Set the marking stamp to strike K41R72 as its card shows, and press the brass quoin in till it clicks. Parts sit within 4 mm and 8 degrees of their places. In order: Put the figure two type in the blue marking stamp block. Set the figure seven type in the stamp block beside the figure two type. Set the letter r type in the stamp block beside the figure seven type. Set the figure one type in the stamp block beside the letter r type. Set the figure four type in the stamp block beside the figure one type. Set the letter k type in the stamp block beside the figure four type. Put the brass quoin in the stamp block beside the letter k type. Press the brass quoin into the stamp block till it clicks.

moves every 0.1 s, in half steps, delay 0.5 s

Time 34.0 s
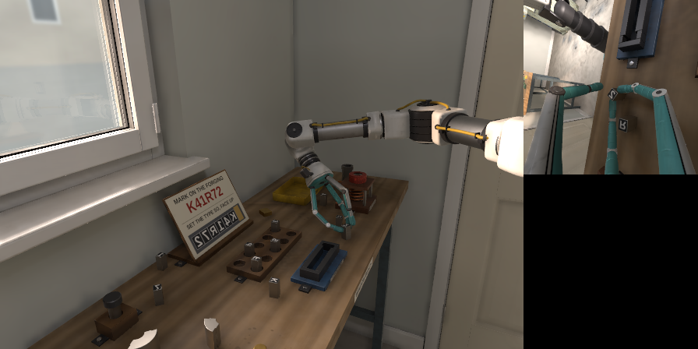C519 R558613469540567438464574556029t500476699i515513698m485513698e611544477

R502438497503494509500i504498500m497498500e511460502
R502440497506484523500m497498500e529460503
R502454494510472538500i503499500
R503470492518456553500
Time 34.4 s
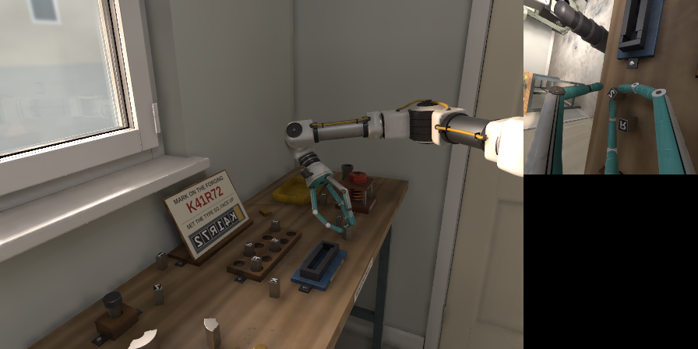C519 R558613469540567438464574556031t500476699i516514699m484514699e611544477

R504480491524444564500
R505486489530432571500
R508488488535424569500
R506490487539418564500
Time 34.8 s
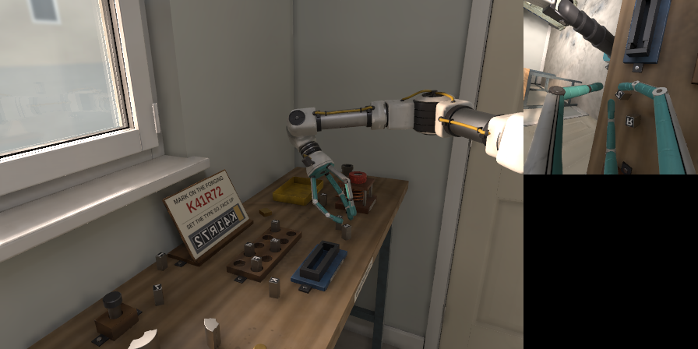C519 R558605469538571441456570556033t500476699i520512699m480512699e613538477

R505492489541418557500
R503502488539426546500
R504512491534438535500
R504520491525456524500
